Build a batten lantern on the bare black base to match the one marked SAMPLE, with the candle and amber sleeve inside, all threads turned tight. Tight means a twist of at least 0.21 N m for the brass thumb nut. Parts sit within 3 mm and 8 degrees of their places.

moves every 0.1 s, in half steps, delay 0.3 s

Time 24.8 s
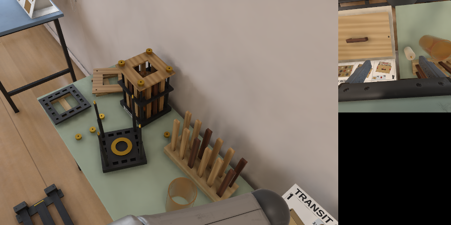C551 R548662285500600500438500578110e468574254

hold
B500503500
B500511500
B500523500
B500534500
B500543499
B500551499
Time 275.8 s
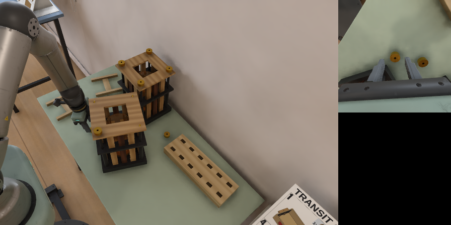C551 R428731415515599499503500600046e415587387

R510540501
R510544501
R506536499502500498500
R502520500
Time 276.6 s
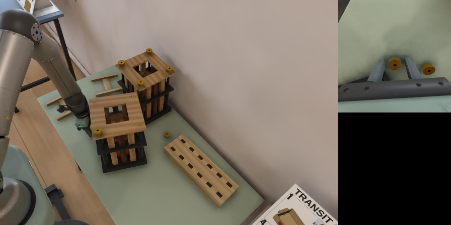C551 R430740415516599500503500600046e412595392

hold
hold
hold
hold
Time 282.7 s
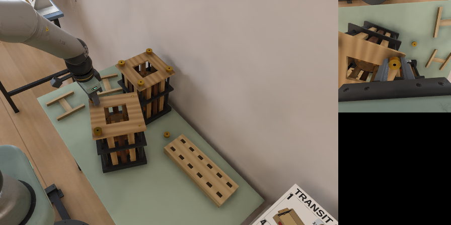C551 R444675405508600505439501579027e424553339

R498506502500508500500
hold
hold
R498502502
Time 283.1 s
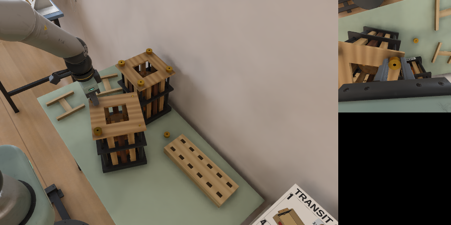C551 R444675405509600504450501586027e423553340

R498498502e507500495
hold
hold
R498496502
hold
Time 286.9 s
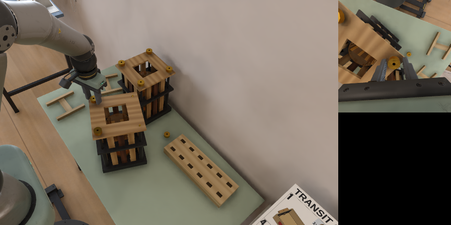C551 R443675405500600500405500531036e432556338

R500500500500392500500
R500500500500392500500
R498500500500392498500
R500500500500392500500e544520485
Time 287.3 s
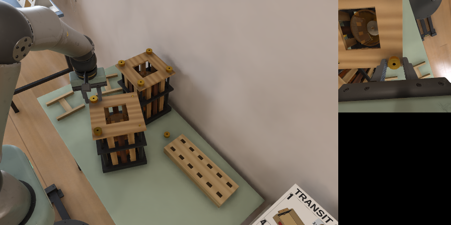C551 R444675405500600500413500451036e440558335

R502500500500392500500
R502500500500392500500
R498502500500392500500
R500502500500396500500e550534485
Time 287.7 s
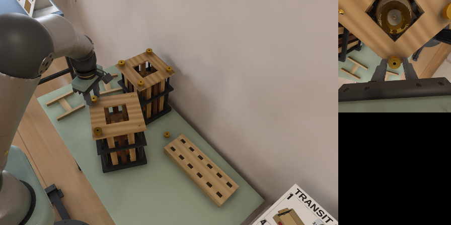C551 R444674405500600500479500402036e449562332

R500500500500430500500
R500500500500476500482
R498500500500518500500
R498500502500552500500
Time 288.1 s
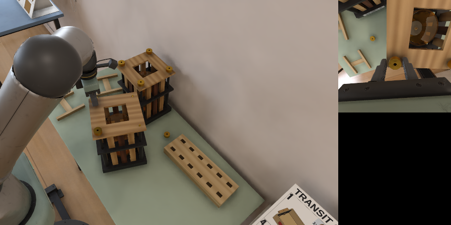C551 R444675405500600500548500412036e458568329

R498500502500578500500
R498500502502596500500
R498500502500604500500
R498500502500604500500
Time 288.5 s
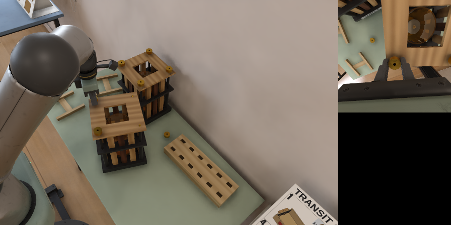C551 R444674405500600500516500401027e454565331

R498500502502604500500
R498500502502604500500
R498500502500604500500e467486511
R498500502502604500500
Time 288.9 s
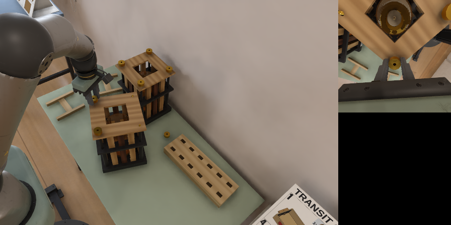C551 R444675405500600500441500419027e443560334

R498500502502604500500
R498500502500604500500
R498500502500604500500
R498500502502604500500
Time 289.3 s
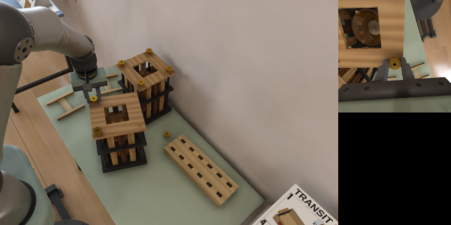C551 R444675405500600500401500486027e436557337

R498500500500604500500
R498500500500602500500
R498500502500602500500
R498500502500604500500e483496507
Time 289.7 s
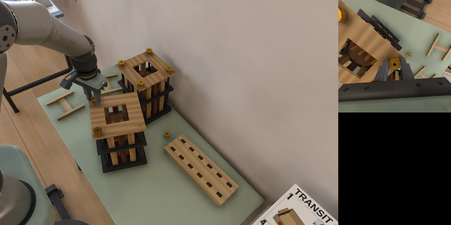C551 R444675405500600500421500562027e430555339

R498500502502604500500
R498500502500604500500
R498500502500604500500
R498500502502604500500
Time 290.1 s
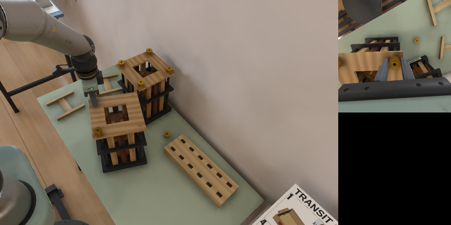C551 R444675405500600500489500599027e425554341

R498500502502604500500
R498500502500602500500
R498500502500602500500
R498500502502602500500
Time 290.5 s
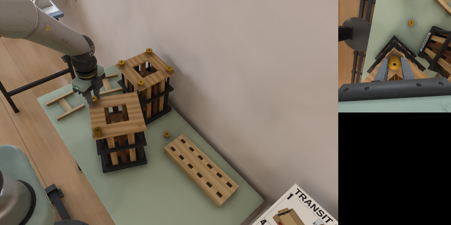C551 R444675405500600500564500577027e420554343

R498498502502592500500
R498498502500576500500
R498498502500548500500
Re504498497
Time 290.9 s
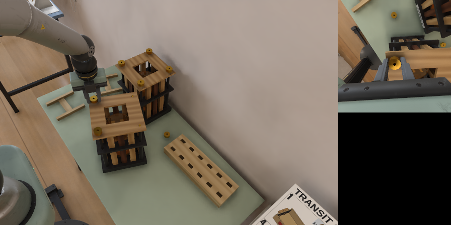C551 R444675405500600500599500513027e416553345

hold
hold
R498498502500468500510
R498498502500436500509
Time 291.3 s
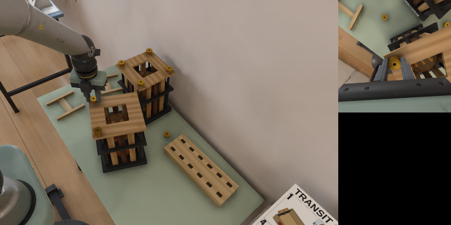C551 R444675405500600500600500491027e416553345

R500500500500414500500
R500502500500400500500
R500500500500394500500
R500500500500392500500
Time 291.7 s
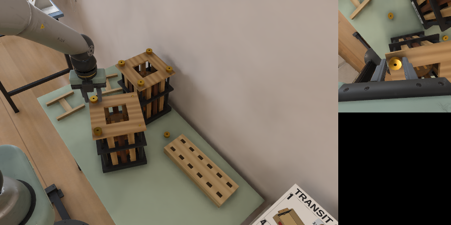C551 R443674405500600500595500532036e418553344

R500500500500392500500
R500500500500394500500
R500500500500394500500
R500500500500394500500e527504488
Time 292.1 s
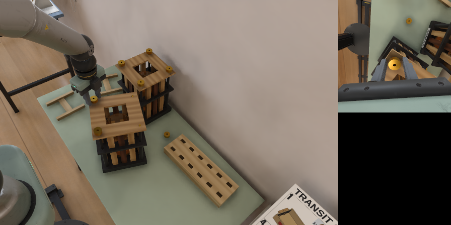C551 R443675405500600500540500592036e422554343

R502500500500394500500
R502500498500394500500
R498500500500392500500
R500500500498394500500
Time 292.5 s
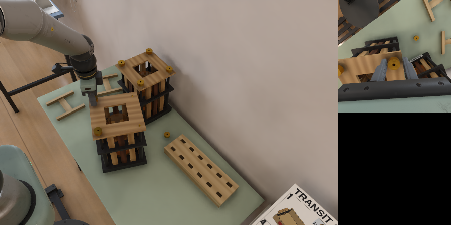C551 R444674405500600501461500592036e427554340

R500500500498394500500
R500502500500394500500
R500502500500394500500e532510487
R500500500500394500500
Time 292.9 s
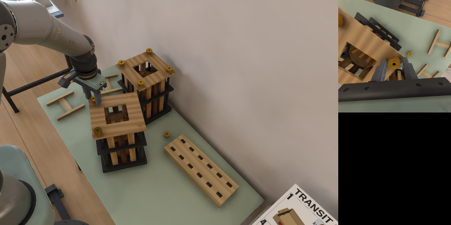C551 R443674405500600500406500533036e432555338

R500500500500394500500
R500500500500394500500
R500500500500394500500e542516486
R500500500500392500500
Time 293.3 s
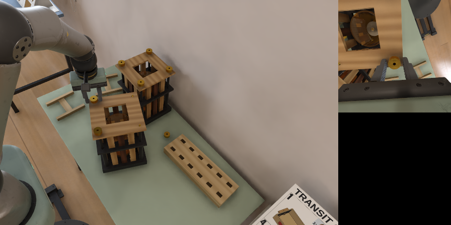C551 R443675405500600500411500454036e439558336

R500500500500394500500
R500500500500394500500
R500500500500394500500
R500502500500396500500
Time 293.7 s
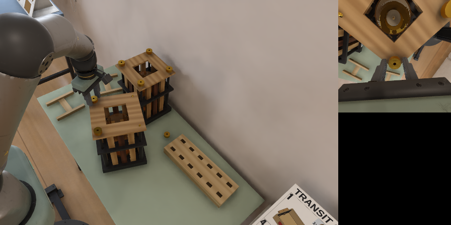C551 R443674405500600500474500403036e448562332

R500500500500408500500e544530485
R500500500500428500500
R500500500500460500500
R500500500500492500482
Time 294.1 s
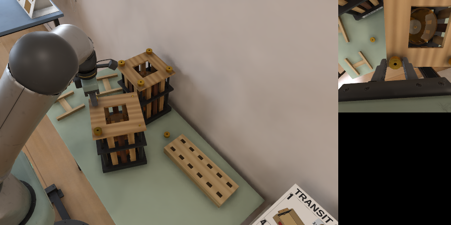C551 R443674405500600500550500413036e458568329

R500500500500530500500
R498502500502560500500
R498502502500584500500
R498502502500602502500
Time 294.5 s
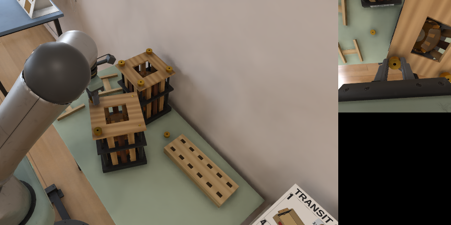C551 R444674405500600500556500417027e459569329

R498500502502608500500
R498500502500608500500
R498500502500606500500e461480512
R498500502502606500500
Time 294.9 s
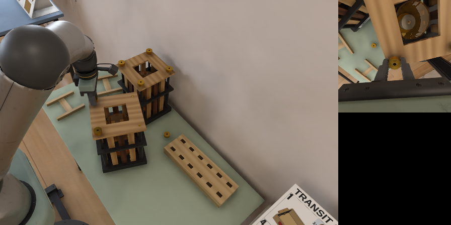C551 R444674405500600500487500401027e449562332

R498500502502608500500
R498500502500608500500
R498500502500606500500
R498500502502608500500
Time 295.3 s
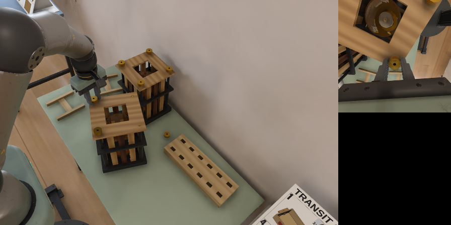C551 R444674405500600500419500442027e440558335

R498500502502608500500
R498500502500606500500
R498500502500606500500e479494509
R498500502502608500500
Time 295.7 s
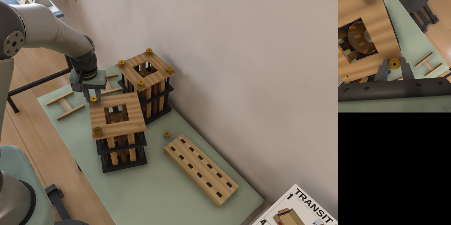C551 R444675405500600500402500521027e433556338

R498500502502608500500
R498500502500606500500
R498500502500606500500
R498500502502606500500
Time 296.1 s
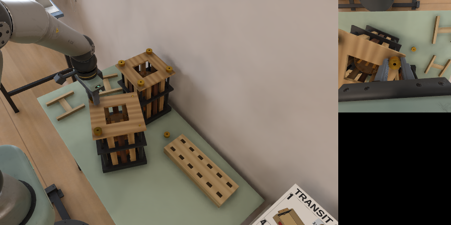C551 R444675405500600500458500591027e427554340

R498500502500606500500
R498500502500606500500
R498500502502608500500
R498500502502608500500
